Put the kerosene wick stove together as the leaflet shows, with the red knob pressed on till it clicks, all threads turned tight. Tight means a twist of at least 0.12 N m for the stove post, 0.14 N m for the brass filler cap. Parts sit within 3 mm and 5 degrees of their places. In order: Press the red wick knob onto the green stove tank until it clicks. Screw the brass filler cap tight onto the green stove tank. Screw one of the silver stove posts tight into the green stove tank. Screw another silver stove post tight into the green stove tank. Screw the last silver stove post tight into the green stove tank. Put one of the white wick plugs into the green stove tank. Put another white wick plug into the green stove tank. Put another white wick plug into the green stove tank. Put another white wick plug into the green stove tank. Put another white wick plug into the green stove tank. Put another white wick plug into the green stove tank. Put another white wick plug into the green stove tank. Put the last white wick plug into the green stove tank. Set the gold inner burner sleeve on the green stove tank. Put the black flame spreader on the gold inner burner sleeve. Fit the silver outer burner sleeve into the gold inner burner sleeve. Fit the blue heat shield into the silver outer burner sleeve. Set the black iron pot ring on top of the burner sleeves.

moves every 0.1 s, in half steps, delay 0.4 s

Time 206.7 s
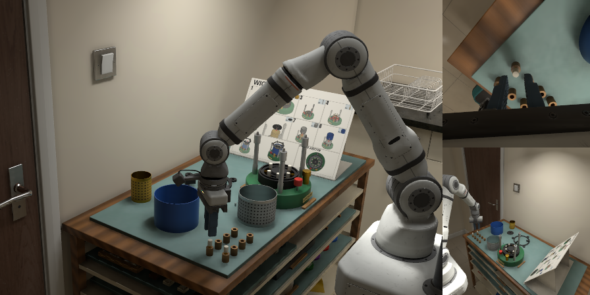C521 R499687574500600500471500596024e570567575

R500514500
R500506500
R500502500500500500484
R500500500500502500500
hold
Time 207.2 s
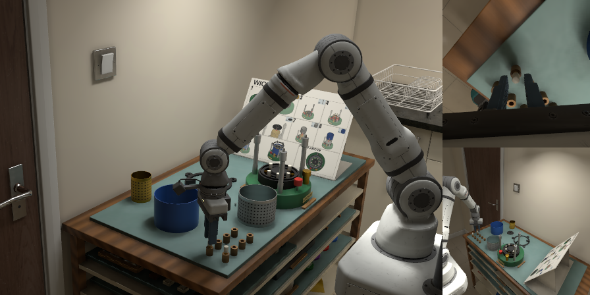C521 R499693574500600500470500595024e567569575

R500498500500502500500
hold
hold
R500500500500500500497
R500500500500500500497
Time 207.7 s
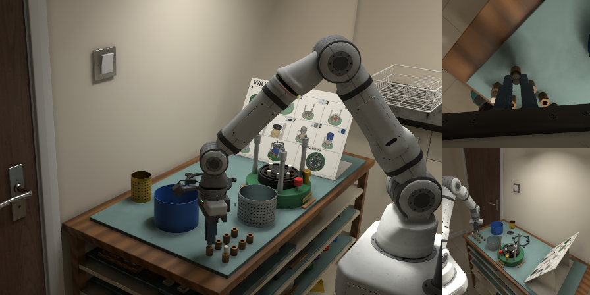C521 R499694574500600500471500596011e567570575

R500500500500500500497
R500500500500500500497
R500500500500500500497
R500500500500500500497
R500496500500500500497
R500482500500500500497
R501468502500500500497
R502462512500500500497
R500462528500500500497
R497466559
R497474585
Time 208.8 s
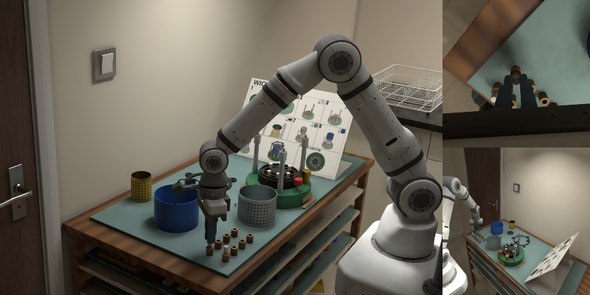C521 R499692574500600500472500596011e568569575

R499478599
R499478602
R499480602
R500482601
R509484602
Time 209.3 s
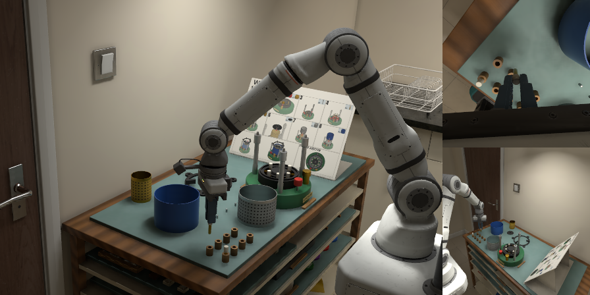C521 R499683586500600500472500596011e572566580

R520482600
R532480595
R544480591
R556482584
R568482576
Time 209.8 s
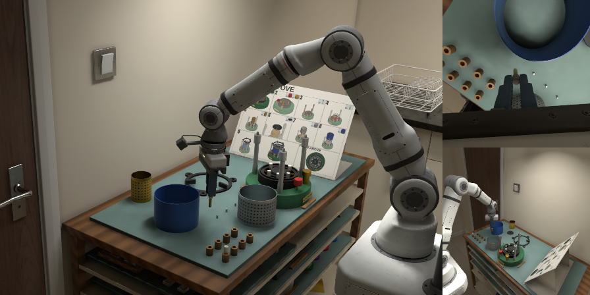C521 R499678614500600499472501596011e574567592

R576482567
R582482559
R587484553
R591486547
R592488543
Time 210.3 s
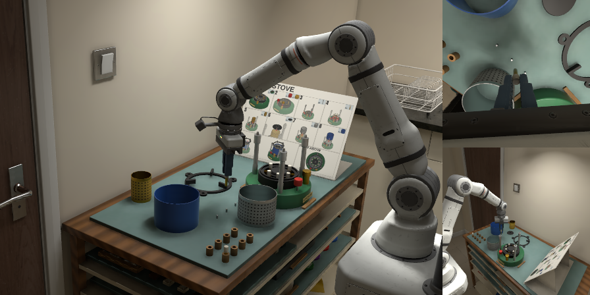C521 R512673638500600499472500596011e582564600

R594488542
R594492542
R594498542
R587510540
R575520534
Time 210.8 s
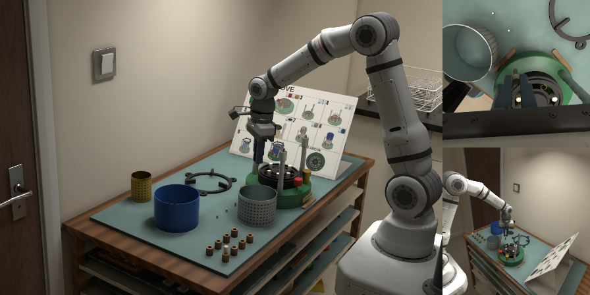C521 R535669653499600500472500596011e596559602

R549524522
R523522509
R507514502
R501504502500498500500
R500500500
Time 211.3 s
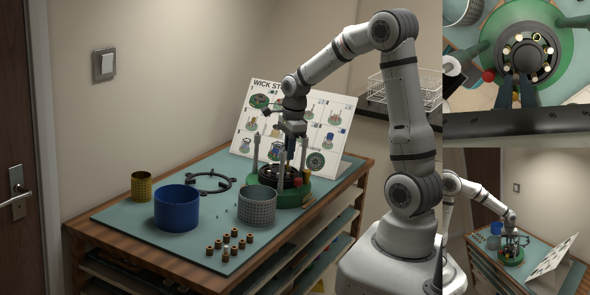C521 R559670664499600500472500596011e606557603

hold
hold
R501504502
R504508505
R504510505
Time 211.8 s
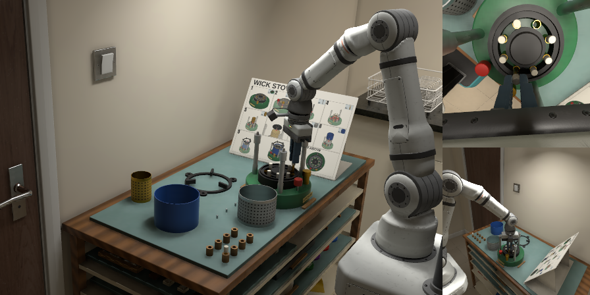C521 R563673666500600500471500596011e606557605

R501510502
R499508498
R499510498
R499512498
R499512498
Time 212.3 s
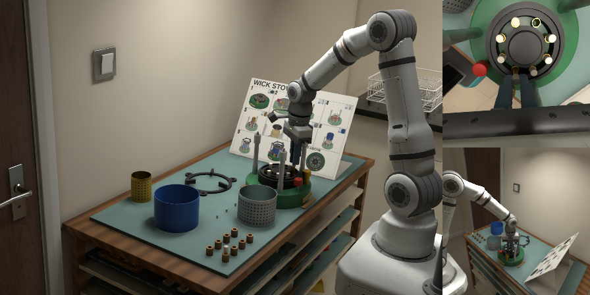C521 R563675666500600500471500596011e605557606

R499514498
R499516498
R499516498
R499516498
R499516498
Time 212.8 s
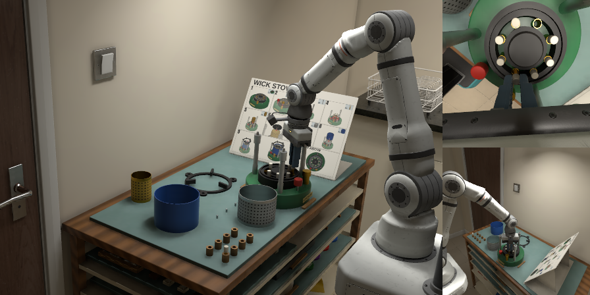C521 R563677666500600500471500596011e604558607

R499516498
R500516497
R500514497
R500514500
R500516500
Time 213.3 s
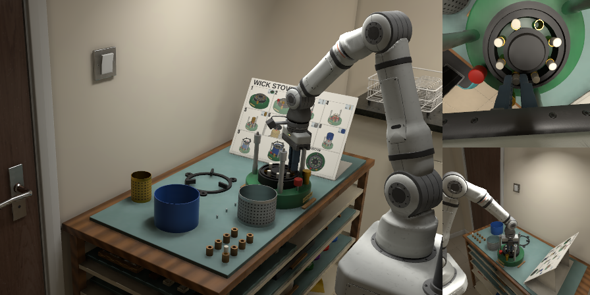C521 R562680666500600500471500596011e603559608

R498500501
R500498500
hold
R500498500
hold
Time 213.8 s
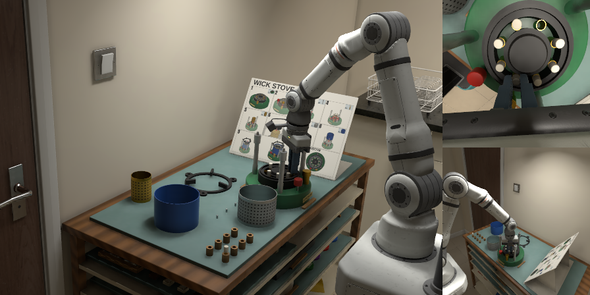C521 R562682666499600500471500596011e602559610

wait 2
R500500500
R497502500
R497504500
R497508500
R498510501
R500512500
hold
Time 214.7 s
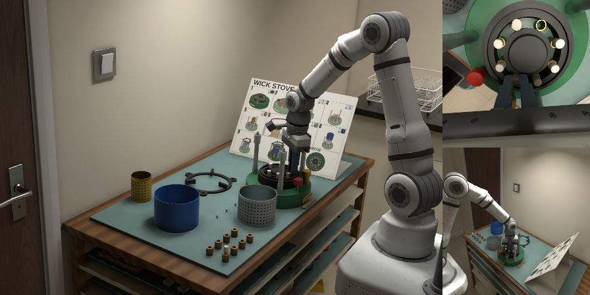C521 R562681666500600500471500596011e602559609

hold
R501508502500500500510
R501504502500500500506
hold
hold
hold
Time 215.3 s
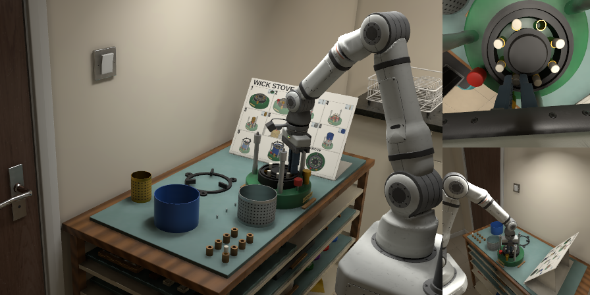C521 R562682666499600500471500596011e602559610

hold
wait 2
R500482497
R501466489500500500507
R505460459
R512466426
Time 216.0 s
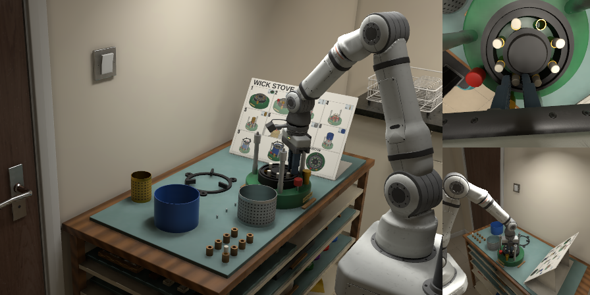C521 R563682666499600500471500596017e602559610

R514478403
R515490395
R515498392
R515502392
R511506390
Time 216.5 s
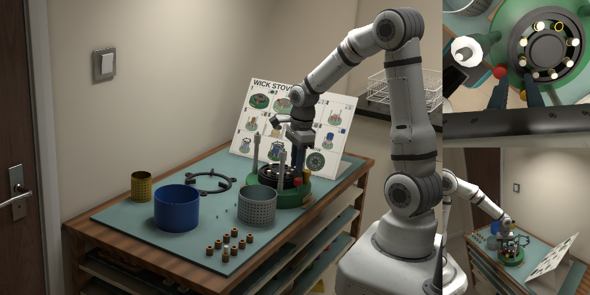C521 R564674654499600500471500596024e608555600

R504506391
R491506391
R478506394
R462508400
R445508405
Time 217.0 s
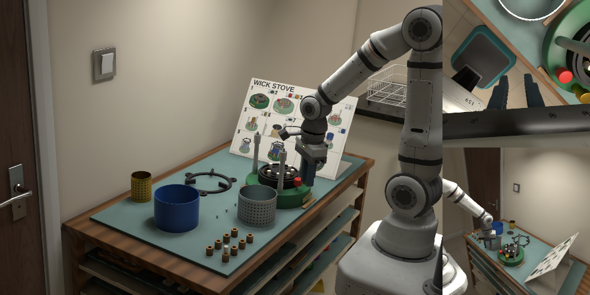C521 R568674625500600501471499596024e619551582

R432506414
R421506423
R413506432
R405506438
R400506445
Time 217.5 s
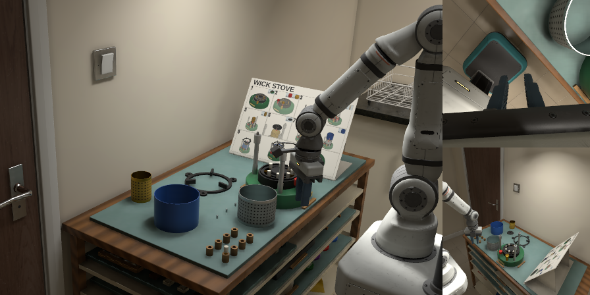C521 R558676597500600501471499596024e623551577

R398508449
R398512449
R401516449
R408526454
R420534462
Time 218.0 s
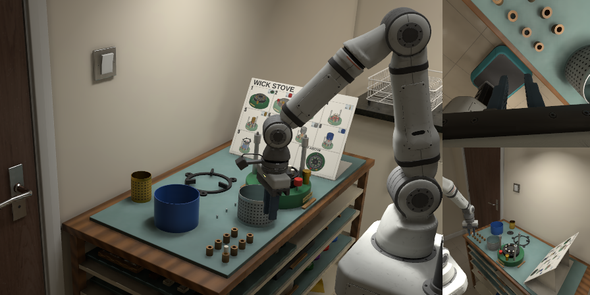C521 R534677580500600501471500596024e604553577

R448536475
R474530488
R491516495
hold
hold
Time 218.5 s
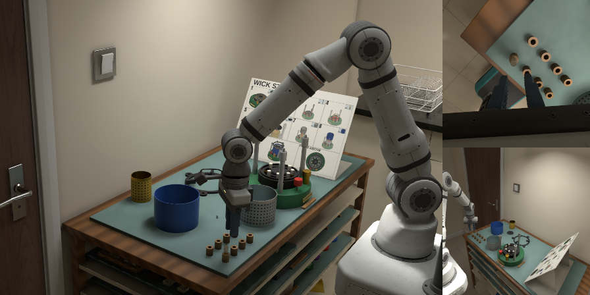C521 R511684568500600500471500596024e582561573

R501500502
hold
hold
R500506500
R501514502
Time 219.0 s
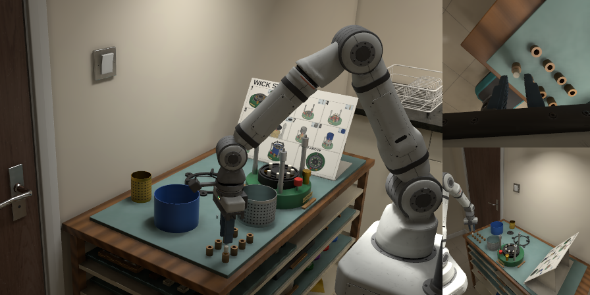C521 R509687566500600500471500596024e577564572

R501524502500498500500
R502528499
R502522499
R500514500
hold
R500502500500500500484
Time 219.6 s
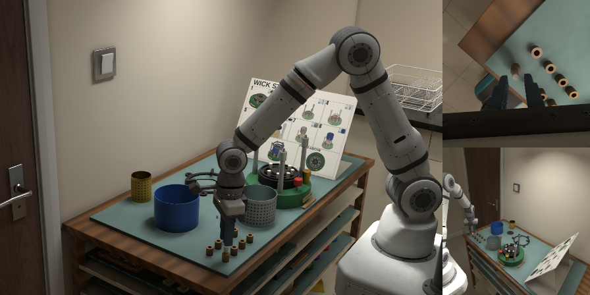C521 R509690567500600500470500595024e575565572

R500500500500502500500
R500500500500504500500
hold
R500498500
hold
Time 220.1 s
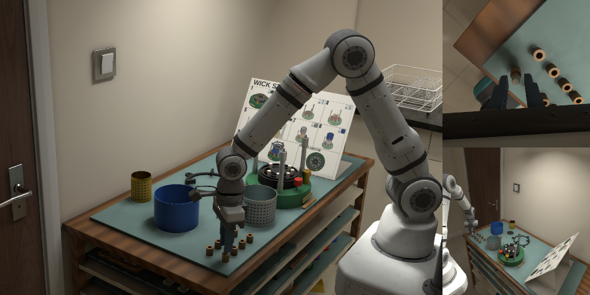C521 R509694567500600500470500595024e573566572

hold
R500500500500500500497
R500500500500500500497
R500500500500500500497
R500500500500500500497
R500500500500500500497
R500496500500500500497
R500480500500500500497
R501460502500500500497
R505438509500494500497
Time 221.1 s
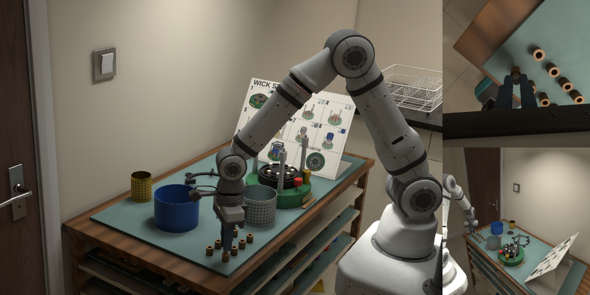C521 R509694567500600500472500596011e573566572

R508424519500484500497
R516426544500476500497
R523434566500470500497
R529446585500464500497
R532460595502460499497
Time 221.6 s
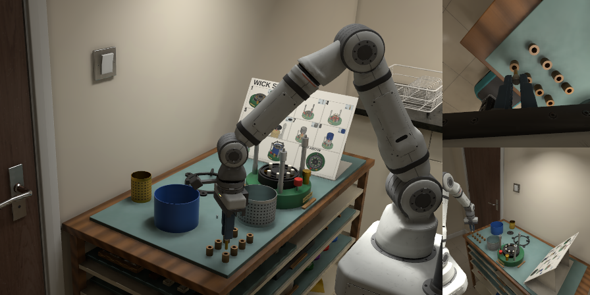C521 R510683568500600500468500595011e578563573

R533472600502456499497
R533480603502452499497
R535486606502450499497
R535490606502450499497
R535494606502448499497
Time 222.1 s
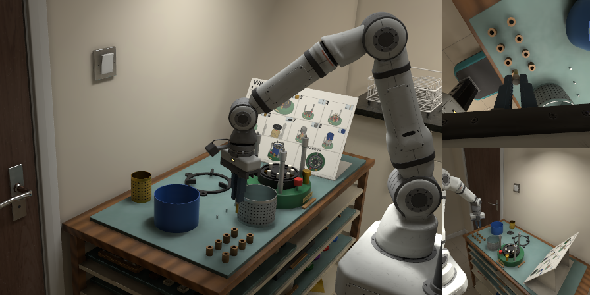C521 R517668589500600500440500580011e592556579

R535496606502448499497
R535500606500448500497
R534502607500448500497
R534502607503450500497
R534504607503454500497
